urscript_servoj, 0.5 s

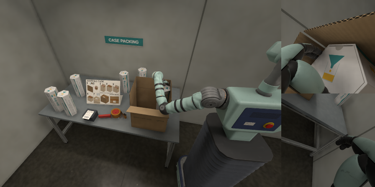R joints -5 76 -26 128 78 -46 1, 288 -278 305, -1 0 -100, 64 77 -1, 81, tips 13 -31 89, 18 110 90, 4 111 91. L joints 10 47 21 93 107 -111 -7, 411 459 395, 0 -1 -100, -77 63 -1, 81, tips 13 13 101, 18 -99 97, 4 -98 99. Torso joints 449. Base. Camera -590 582 1157, 76 7 -64, 9 -100 0
servoj([-0.0877, 1.3350, -0.4501, 2.2404, 1.3699, -0.7999, 0.0154]) # right
rq_move(0) # right
set_thumb([0.013, -0.031, 0.089]) # right
set_index([0.018, 0.110, 0.090]) # right
set_middle([0.004, 0.111, 0.091]) # right
servoj([0.1780, 0.8164, 0.3691, 1.6267, 1.8673, -1.9291, -0.1172]) # left
rq_move(0) # left
set_thumb([0.013, 0.013, 0.101]) # left
set_index([0.018, -0.099, 0.097]) # left
set_middle([0.004, -0.098, 0.099]) # left
set_torso([0.449])
set_base([0.000, 0.000, 0.0000])

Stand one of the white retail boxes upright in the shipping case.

servoj([-0.0895, 1.3372, -0.4488, 2.2407, 1.3717, -0.7977, 0.0133]) # right
set_thumb([0.013, -0.031, 0.088]) # right
servoj([0.1467, 0.6363, 0.3700, 1.4937, 1.6434, -1.7856, -0.3900]) # left
set_thumb([0.013, -0.009, 0.105]) # left
set_index([0.017, -0.086, 0.102]) # left
set_middle([0.004, -0.088, 0.101]) # left
set_base([0.000, 0.000, -0.0001])
